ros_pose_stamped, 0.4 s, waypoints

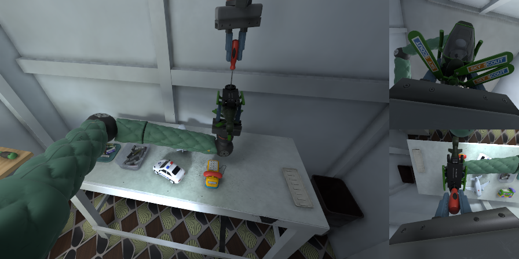R 667 -20 557, -1 -6 -100, -26 96 -6, 22. L 651 -29 395, 1 0 100, -1 100 0, 57. Base. Head 9 39. Camera 149 14 689, 76 13 -64, 16 -99 0
right_pose: {position: {x: 0.6667, y: -0.0199, z: 0.5575}, orientation: {x: 0.133, y: -0.991, z: 0.032, w: 0.008}}
right_gripper: {position: 0.0216}
left_pose: {position: {x: 0.6510, y: -0.0290, z: 0.3948}, orientation: {x: -0.002, y: 0.003, z: 0.004, w: 1.000}}
left_gripper: {position: 0.0568}
base: {forward: 0.0000, left: 0.0000, turn_left: 0.000}
head: {pan: 0.164, tilt: 0.681}

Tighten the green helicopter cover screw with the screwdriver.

right_pose: {position: {x: 0.6667, y: -0.0188, z: 0.5530}, orientation: {x: 0.014, y: -0.999, z: 0.034, w: 0.006}}
right_gripper: {position: 0.0000}
left_pose: {position: {x: 0.6510, y: -0.0293, z: 0.3986}, orientation: {x: -0.004, y: -0.001, z: 0.005, w: 1.000}}
left_gripper: {position: 0.0472}
base: {forward: -0.0001, left: 0.0000, turn_left: 0.000}
